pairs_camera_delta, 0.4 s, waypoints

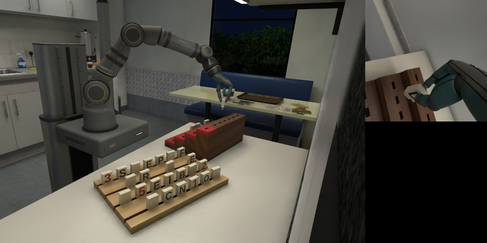R 183 -97 1038, -9 99 14, 97 12 -19, 3, tips 12 29 104, 13 50 105, 6 38 53. Base. Camera 1274, 4 -95 -32

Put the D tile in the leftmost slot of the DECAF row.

position x=-19 y=+26 z=+60 rotation rx=-1.9 ry=+24.5 rz=+7.5 grip=-3 thumb thumb_x=+1 thumb_y=+6 thumb_z=-2 index index_x=+1 index_y=-7 index_z=-2 middle middle_x=+0 middle_y=+0 middle_z=+0 | base forward=+0 left=+0 turn_left=+0.0
